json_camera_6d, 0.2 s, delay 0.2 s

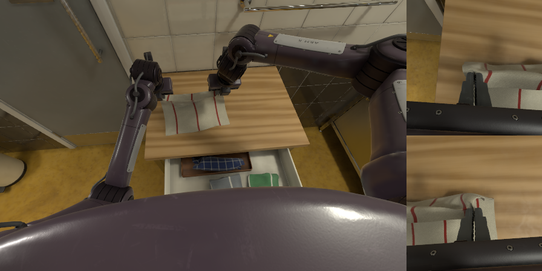R 64 -184 696, -10 8 99, 99 -11 11, 2. L -169 -162 684, -4 7 100, 99 -10 5, 2. Base. Camera 786, 0 -47 -88
{"right": {"position": [0.064, -0.184, 0.696], "rotation": [-0.113, -0.991, 0.068, 0.988, -0.105, 0.109], "gripper": 0.002}, "left": {"position": [-0.169, -0.162, 0.684], "rotation": [-0.099, -0.993, 0.068, 0.994, -0.095, 0.049], "gripper": 0.002}, "base": [0.000, 0.000, 0.000]}

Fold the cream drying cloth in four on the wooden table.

{"right": {"position": [0.065, -0.186, 0.696], "rotation": [-0.112, -0.991, 0.068, 0.989, -0.105, 0.108], "gripper": 0.004}, "left": {"position": [-0.169, -0.163, 0.685], "rotation": [-0.099, -0.993, 0.068, 0.994, -0.095, 0.049], "gripper": 0.003}, "base": [0.000, 0.000, 0.000]}
